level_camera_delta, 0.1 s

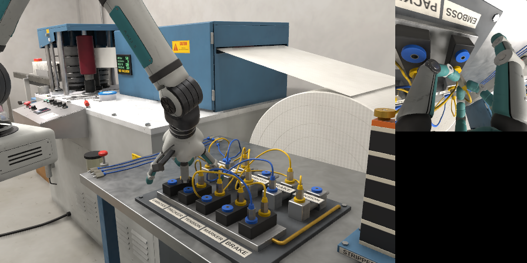R -44 316 815, -3 84 54, -4 -54 84, 20, tips 0 -18 133, 89 -29 145, 11 14 132, -11 14 132, -90 -29 145. Base. Camera 1189, -1 26 97, 100 3 0

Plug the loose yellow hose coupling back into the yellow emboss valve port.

R500503498500500500485t500505496i500500500m497496498r503496497l500500500 B500500500
